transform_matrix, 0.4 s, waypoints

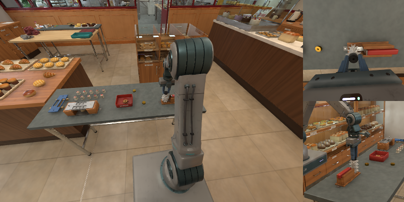R 546 -61 116, 0 0 -100, 1 -100 0, 29. Base. Camera 1 138 637, 66 -11 -74, -16 -99 0
matrix: 1.000 0.012 -0.003 0.546 0.012 -1.000 -0.003 -0.061 -0.003 0.003 -1.000 0.116; gripper: 0.029
base: 0.000 0.000 0.000

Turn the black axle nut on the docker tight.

matrix: 1.000 0.021 -0.012 0.545 0.021 -1.000 -0.002 -0.060 -0.012 0.001 -1.000 0.114; gripper: 0.043
